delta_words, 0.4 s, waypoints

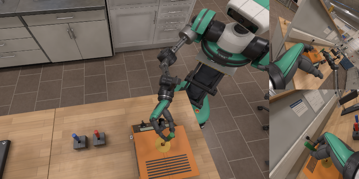R 138 561 128, 40 26 -88, -91 0 -42, 5, tips 15 33 125, 16 62 126, 6 44 67, -10 41 60, -21 40 54. L 493 441 306, -97 23 11, 10 -2 99, 96, tips 15 12 123, 21 -106 124, 4 -106 125, -13 -107 122, -28 -104 102. Camera 1717, 2 86 51, 100 -2 0

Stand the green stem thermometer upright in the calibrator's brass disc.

R down 12 tipaway 0 close 5t501505499i501495499m500500500r500500500l500500499 L up 1
